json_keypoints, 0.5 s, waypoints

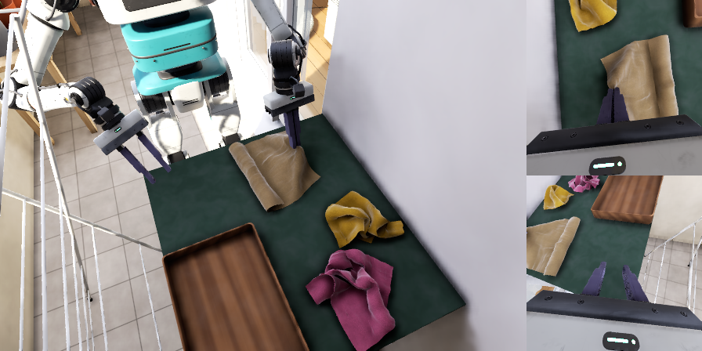R 466 -165 83, 56 33 -76, 21 -94 -26, 40. L 505 225 68, 31 3 -95, 9 -100 0, 2. Base. Camera 1050 -75 784, -54 19 -82, 38 92 -3
{"right": {"points": [398.9, -205.2, 174.5, 459.5, -137.0, 91.0, 471.8, -193.5, 75.3]}, "left": {"points": [467.6, 221.7, 182.0, 506.2, 213.7, 68.1, 504.1, 235.9, 68.0]}, "base": [0.0, 0.0, 0.000]}

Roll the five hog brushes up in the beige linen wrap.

{"left": {"points": [453.2, 184.9, 220.0, 506.0, 174.8, 112.1, 504.0, 197.9, 111.4]}, "base": [-0.1, 0.0, 0.000]}
